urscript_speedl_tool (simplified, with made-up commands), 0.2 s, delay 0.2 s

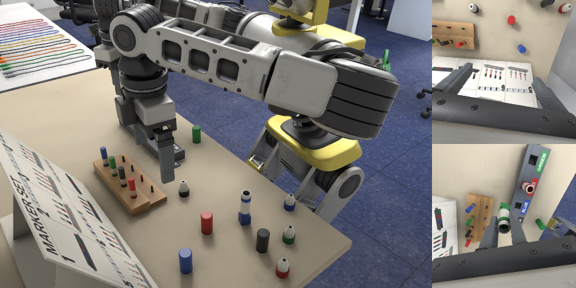R -235 407 832, 0 100 0, 44 0 90, 21. L -103 359 482, 0 100 0, 50 0 -87, 110. Base. Camera 601, 0 57 82, 100 -1 0

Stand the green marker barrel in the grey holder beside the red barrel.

right: speedl(in_tool([0.121, 0.168, 0.076, -0.01, 0.03, -0.21]), a=5)
right: rq_move(226)
left: speedl(in_tool([0.000, 0.000, 0.000, 0.00, 0.00, 0.00]), a=5)
left: rq_move(0)
set_base([0.000, 0.000, 0.00])
